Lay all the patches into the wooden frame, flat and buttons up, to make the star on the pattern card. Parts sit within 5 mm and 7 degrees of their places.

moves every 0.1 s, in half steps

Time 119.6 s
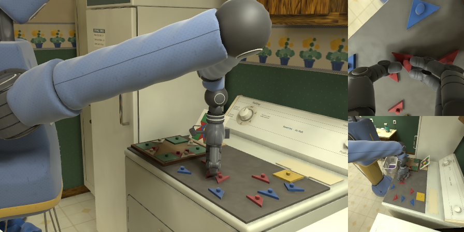C515 R530627538500600500510500600014t500481659i515517660m485517660e527503436

Rt500503500i500495500m500495500
Rt500504500i500495500m500495500
Rt500501500i500500499m500495500
Rt500499500i500501500m500495500
Rt500501499i500498499m500499499
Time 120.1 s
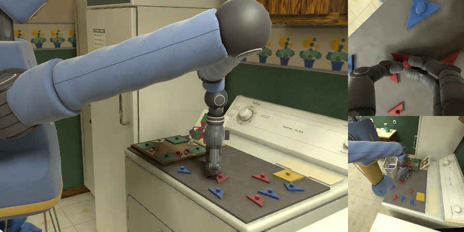C515 R530628538500600500510500600006t500483659i515514660m485510660e527503436

Rt500503499i500496499m500500499
R497496501m500500499
R497490501t500503499i500496499
R497480501
R496468501m500499499
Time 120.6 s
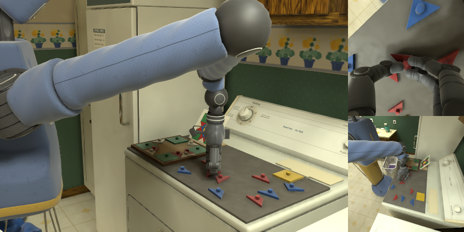C515 R530626538500600500510500600005t500484659i515513661m485509659e527502436

R494458504
R482462515i500496498
R466468531500502500500
R448476552e500482549
R433482568498504499500e502482568
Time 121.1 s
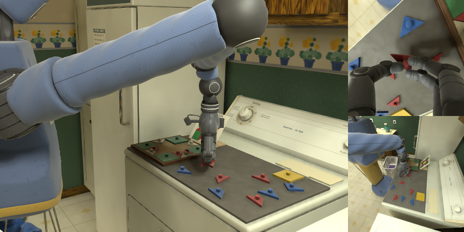C515 R525618544500600500510500599004t500484659i515513661m485509659e526497441

R421490577497504501500e505488580
R417494582499506502500e505498584
R418496580e504502588
R418498580502504501500e499500589
R418498580502506501500
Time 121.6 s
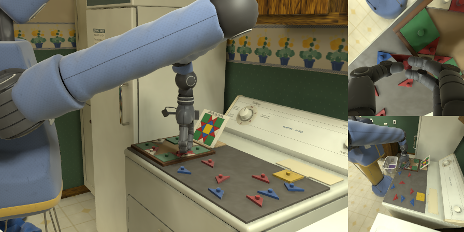C515 R506617562500600499514501599004t500484659i515513661m485509659e526494465

R417498582500506500500
R424506575500504500500
R433512568e492512580
R450514548502502501500e493512557
R466510531
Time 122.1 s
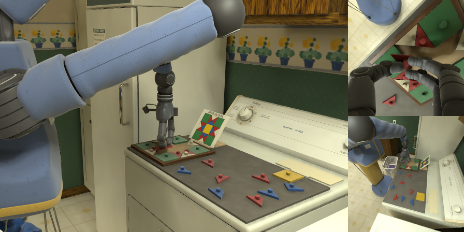C515 R487619582500600499518501598004t500484659i515513661m485509659e523495488

R483504513
hold
hold
R497500501500502500500
hold
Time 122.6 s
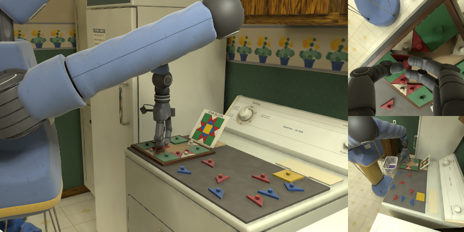C515 R485620584500600500519500598004t500484659i515513661m485509659e524496490

R497498501
R497498501
R497508501500498500500
R497518501
R497522501
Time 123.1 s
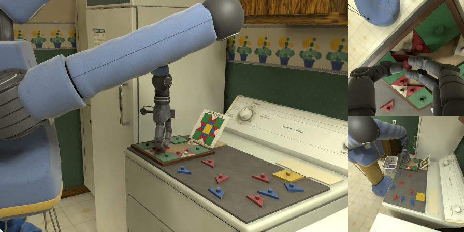C515 R485622584500600500518500598004t500484659i515513661m485509659e524498491

R497520501
R497514501
R497508501
R496502499
R493500496
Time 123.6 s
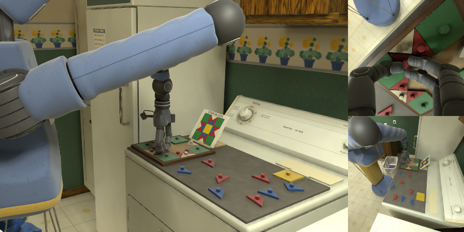C515 R485626584500600500518500598004t500484659i515513661m485509659e525500491

R493500496
R495500496
hold
hold
hold
R497500501t500501499i500498499
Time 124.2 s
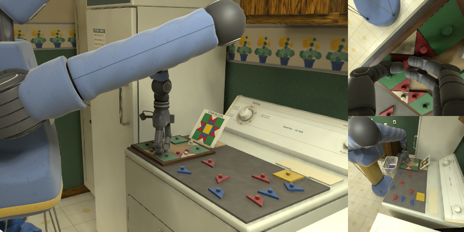C515 R484626583500600500519500598004t500484659i515513661m485509659e525501491

R497502501t500499500i500499500
Rt500498500i500502500m500502500
Rt500497500i500503500m500503500
Rt500496500i500505500m500505500
R497498501t500492501i500509500m500510501
R497492501t500491501i500510500m500510501
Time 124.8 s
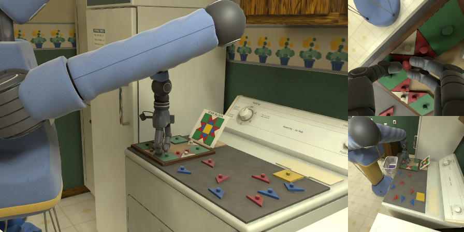C515 R484626583500600500518500598014t500479659i515518660m485514659e525501491

R497482501t500492501i500506500m500508501
R497470501t500498500i500502500e494480492
R499462497500498500500t500502499i500499500e492472487
R509466486500496500500t500503499
R523476470500492500500
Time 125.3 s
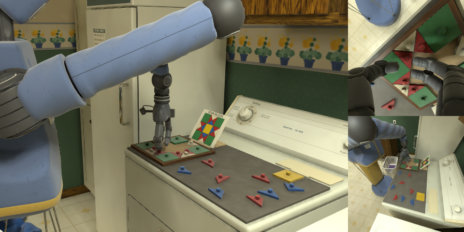C515 R485619582500600500517500599025t500475659i515523660m485522660e524496488

R541482448500488500500t500501500
R553484431498484499500
R559490421498482499500e509494404
R562496418500482500500e504496400
R564498416500482500500e503500398
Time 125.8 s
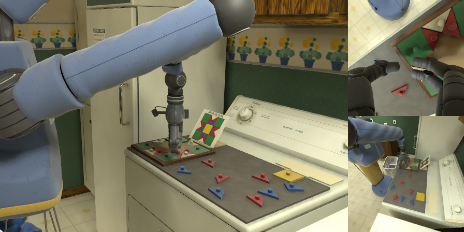C515 R499617564500600500503500600024t500476658i515523660m485522660e526494465

R564498418498480499500e502504401
R564498418498480499500e499506404
R564498416498480499500e494508405
R564496416498480499500e491506402
R564498416499480497500e489508409
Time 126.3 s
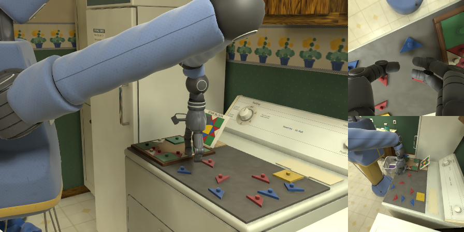C515 R516617542499600500485500599024t500476658i515522660m485522660e524495439

R564496418499482497500e485508413
R564498418498482499500e485512415
R564498418498482499500e481512418
R564496418499480497500e480512421
R564496418499480497500e479512425
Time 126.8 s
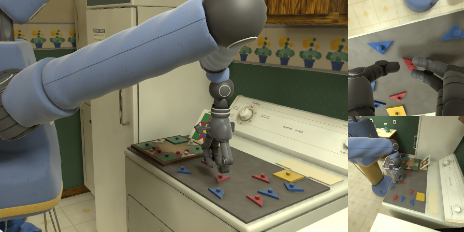C515 R534617519500600500468500595024t500476658i515522660m485522660e519497417

R564496418498480499500e478512427
R564498416498482499500e478514433
R564498418499482497500e478514440
R559506425499482497500e482516447
R552514433498484499500e487518458
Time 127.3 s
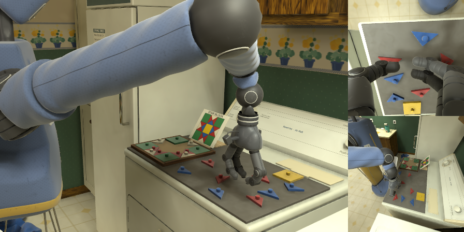C515 R551617497500600500452500588024t500476658i515522660m485522660e513500400

R538518452498488499500e493516472
R523514470
R509506486499498497500
hold
hold
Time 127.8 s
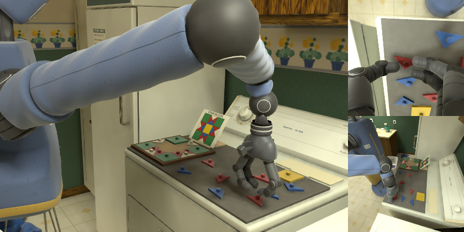C515 R557621489500600500447500585024t500476658i515522660m485522660e512502396

hold
R499514504t500504500i500496500m500496500
R499528504t500505500i500495500m500495500
R497532503i500495500
R497522501t500504500i500495500m500495500
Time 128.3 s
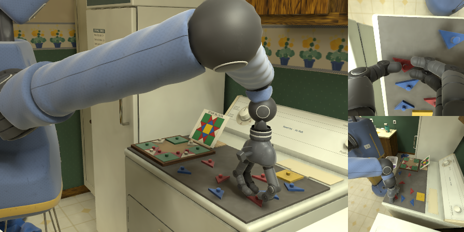C515 R557626490500600499447500585016t500480658i515518660m485518660e513505397

R496512501i500495500m500495500
Rt500503500i500495500m500495500
Rt500504500i500495500m500495500
Rt500504500i500495500m500501500
Rt500499500i500495500m500501500
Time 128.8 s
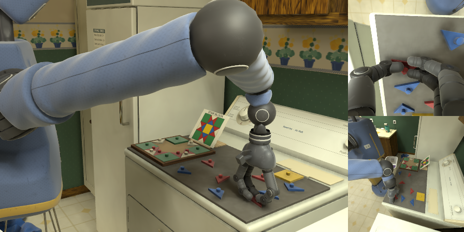C515 R557628490500600499447500585006t500484659i515511660m485513661e514506396

Rt500500499i500500499m500498499
Rt500502498i500500498m500495498
R497496501i500500499
R497490501
R497480501m500497499
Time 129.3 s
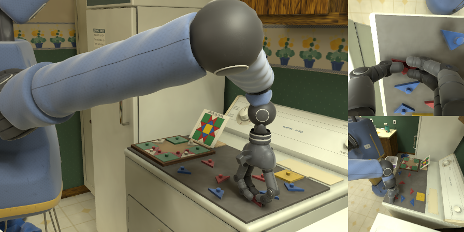C515 R557628490500600499447500585005t500484658i515509659m485513660e514506396

R497466501
R496458505500498500500e492480499
R490460522500490500500
R481468542500482500500
R473478567500472500500
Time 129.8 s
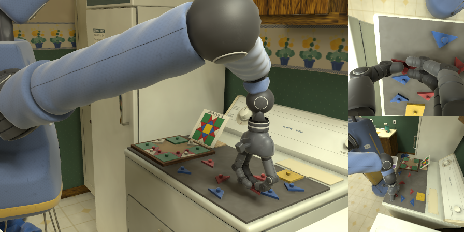C515 R555619494500600500441500581005t500484658i515509659m485513660e513501399

R465482585500464500500e522478565
R461488597500456500500e524476578
R457492602500454500500e525480582
R456496603500454500500e526490585
R456496603500454500500e523488588
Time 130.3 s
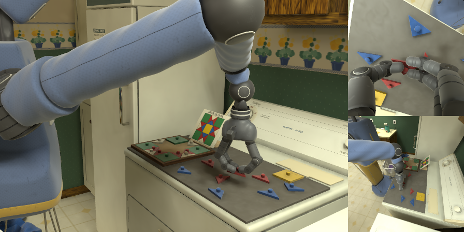C515 R546617518500600499416501553005t500484658i515509659m485513660e519494419

R457498602500454500500e520488591
R457496602502454501500e516488590
R456496603502454501500e514490589
R458496604502454501500e511492592
R458498604502454501500e508494596
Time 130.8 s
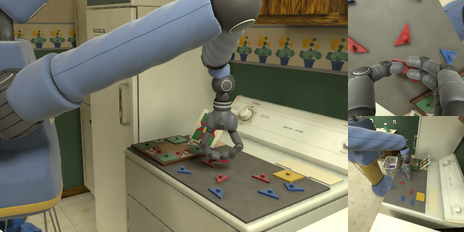C515 R536617545500600499401500514005t500484658i515509659m485513660e523490445

R458498604502454501500e503494596
R457496602500454500500e499494597
R457496602501454498500e496494598
R456496603503454499500e492496597
R458496606502454501500e488496597
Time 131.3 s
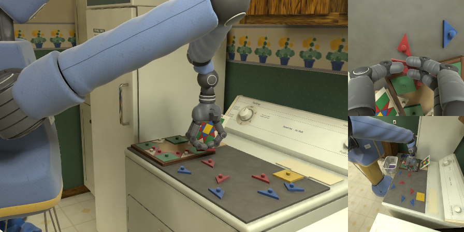C515 R525616573500600499404500472005t500484658i515509659m485513660e522487472

R457498602502454501500e484498598
R459498602502454501500e480498597
R462504595503458499500
R465512583501464498500
R473514561500474500500
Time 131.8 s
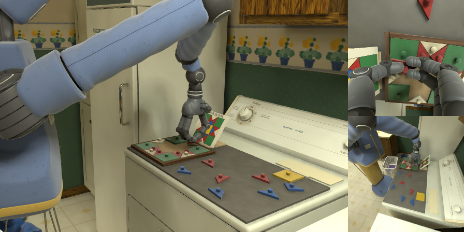C515 R516618598500600499422500438005t500484658i515509659m485513660e517486497

R482510540502482501500
R490506518
R496500505
R497498501
hold
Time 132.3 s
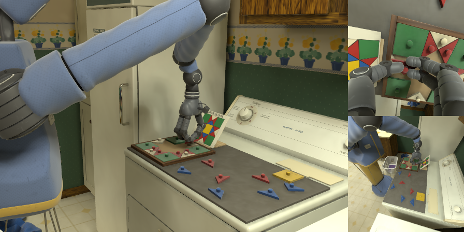C515 R514620603500600500427500432005t500484658i515509659m485513660e516487502

R497500503
R497508501
R498518499500504500500
R498522499
R497518501t500502500m500496498
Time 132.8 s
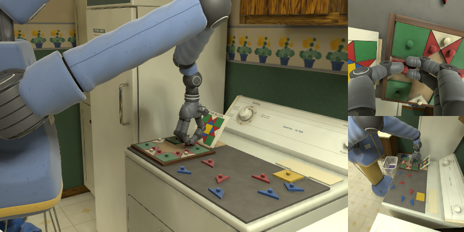C515 R514623603499600500426500433005t500484658i515509659m485513660e517490502

R496512501501502498500
R496508501
R500504500
R506502502
R506500502
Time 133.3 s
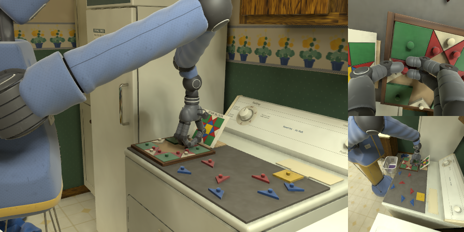C515 R514626603500600501425500434005t500484659i515509659m485513660e518491503

R501500503
R499500502
hold
hold
hold
Rt500501499m500498499
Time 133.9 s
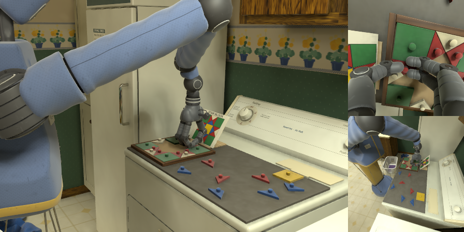C515 R515626603500600501425500434005t500484659i515509659m485513660e518492503

R497500501t500501500m500499500
Rt500498500i500502500m500502500
Rt500497500i500503500m500503500
Rt500495500i500505500m500504500
Rt500492500i500511501m500508500
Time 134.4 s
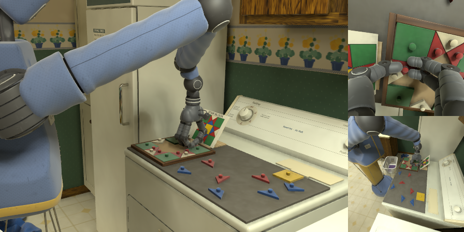C515 R515626603500600501425500434012t500480659i515513659m485516660e518492503

R496490501t500492501i500510501m500509500e496494505
R496482501t500493501
R497470501t500499500i500504500m500502500
R499464497t500502499
R505464480498498499500i500501500
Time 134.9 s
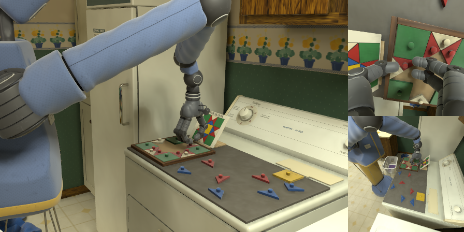C515 R515620603500600501425501433025t500475659i515522660m485523660e517488502

R510472457497496501500
R519480431499494502500
R526486410500492500500e514484416
R529492396500492500500e511482406
R528494391498492499500e509486404
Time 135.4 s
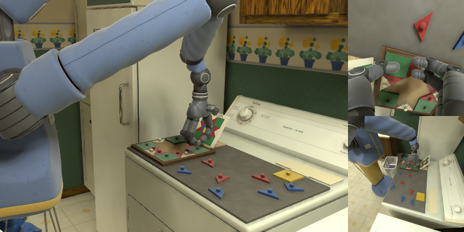C515 R521617581500600500430500429025t500476658i515522660m485523660e518483483

R529498389498490499500e510492402
R531498390498490499500e506494401
R531498390497490501500e502494399
R531498390497490501500e500498401
R531496390498490499500e496498401
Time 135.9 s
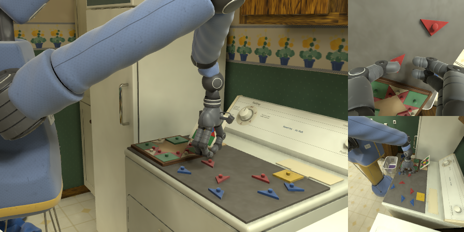C515 R529617554500600500436500423025t500476658i515522660m485523660e519480456

R530498392498492499500e496508399
R528506400498492499500e508538397
R526514412498492499500e510546408
R519520432e506532439
R512514460498496499500
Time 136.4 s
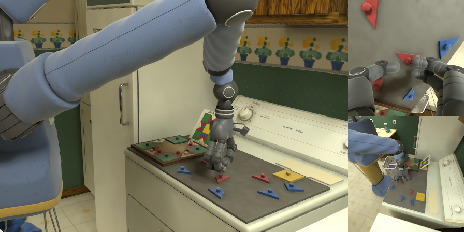C515 R537620528500600500441500419025t500476658i515522660m485523660e519487432

R501508484
hold
hold
R498496499
hold
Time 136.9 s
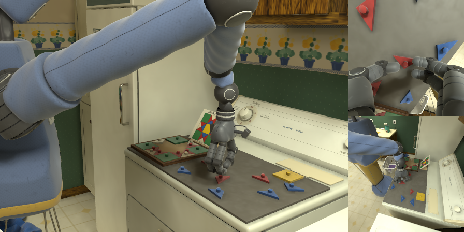C515 R537621527500600499442499418025t500476658i515522660m485523660e519487430

hold
R497514503t500505500i500495500m500495500
R499528504
R499532502500502500500i500495500m500495500
R499524502t500503500i500495500m500495500e516536497
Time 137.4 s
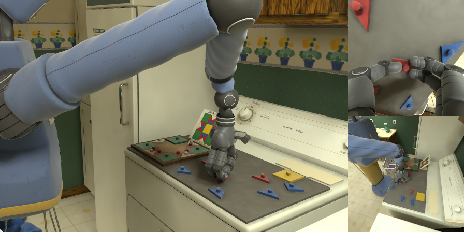C515 R537626527500600499441499419015t500480658i515517660m485518660e521490431

R496512501t500503500i500495500m500495500e511530491
Rt500503500i500495500m500495500
R497496501t500504500i500495500m500495500
Rt500501500i500495500m500498500
Rt500499499i500495500m500500499
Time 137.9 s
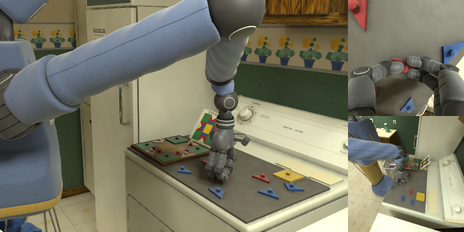C515 R537627527500600499441499419006t500483659i515511660m485513661e522493430

Rt500501499i500500499m500498499
Rt500503498i500500499m500497498
hold
R497490501t500503499m500497499e504512495
R497480501e503512491
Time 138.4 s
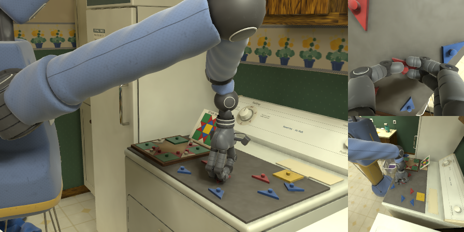C515 R537626527500600499441499419005t500484658i515509659m485513660e522494430

R497468501e498502489
R494460504500498500500m500496499
R487460521498492499500i500499500
R476468540498482499500
R465476566500472500500
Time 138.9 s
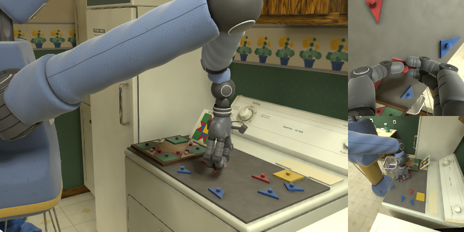C515 R534618532500600499449499414004t500484658i515509659m485513661e521490432

R455482584500464500500e504480575
R448488596500458500500e505480592
R444494602500456500500e504486599
R444498603500456500500e504494601
R444498602500456500500e500494599
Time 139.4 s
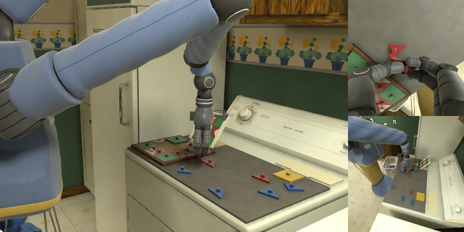C515 R521617558501600498484498401004t500484658i515508659m485513661e522485456

R444496602502456501500e494494599
R444496603502456501500e490494598
R444498603502456501500e487496601
R444498602500456500500
R444496602500456500500
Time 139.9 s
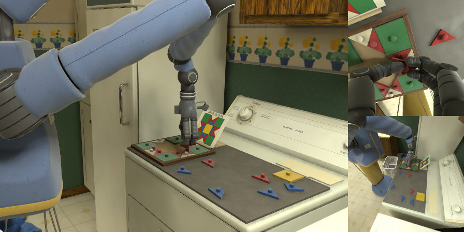C515 R508617585501600498525498403004t500484658i515508659m485513661e518482484

R442498603502456501500
R444498603502454501500
R445500600502456501500e463498595
R449504595502460501500
R455510584502464501500
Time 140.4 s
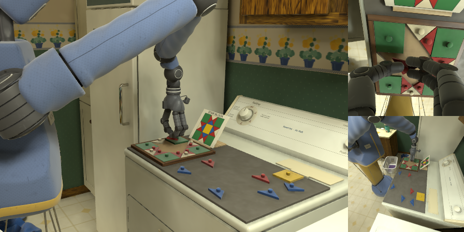C515 R494617611500600499560499420004t500484658i515508659m485513661e509482511

R466512562502474501500
R476512538503482499500
R488506517
hold
R498498499
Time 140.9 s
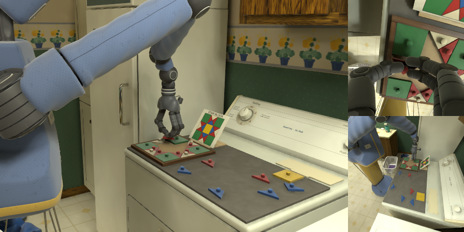C515 R490620618501600500568499427004t500484658i515508659m485513661e506483520

hold
hold
hold
R497508501500496500500m500496497
R497518501500494500500
R497522501
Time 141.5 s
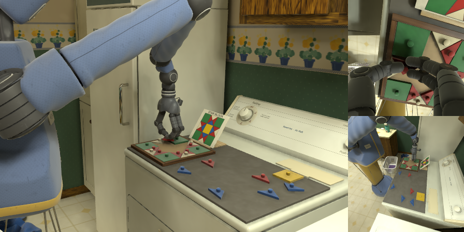C515 R490622618500600500570500429004t500484658i515508659m485512660e506485521

R498518499500498500500
R498512499
R498508499
R497504503
R496502507
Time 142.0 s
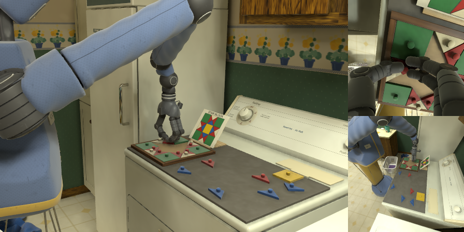C515 R490625618500600500571500429004t500484658i515508659m485513660e507487521

R496500507
R498500506
R499500504
hold
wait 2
R497500501t500501500m500498499
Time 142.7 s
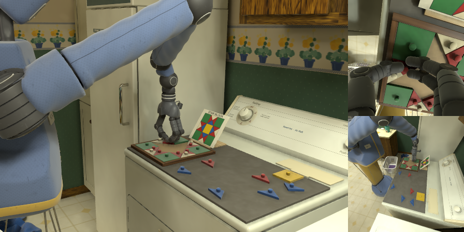C515 R490626619500600500571500429004t500484658i515508659m485513660e507487522

Rt500501500m500499500
Rt500498500i500502500m500501500
Rt500497500i500503500m500503500
Rt500495500i500505500m500504500
Rt500492500i500511501m500508500
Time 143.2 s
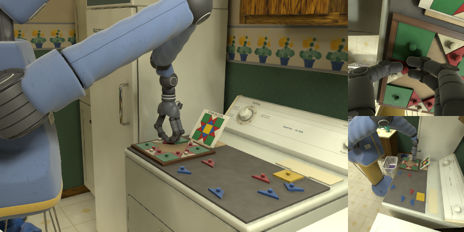C515 R490626619500600500571500429010t500481659i515511659m485515660e507488523

R496492501t500495500i500511501m500507500
R496482499
R498470499
R501464498
R509466486i500501500
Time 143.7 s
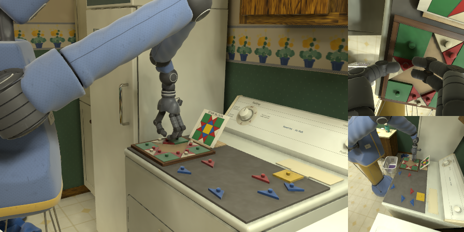C515 R490621619500600500570500429024t500476659i515522660m485522660e506485521

R519474468
R533480446e515482448
R545486429
R553490419
R554494415
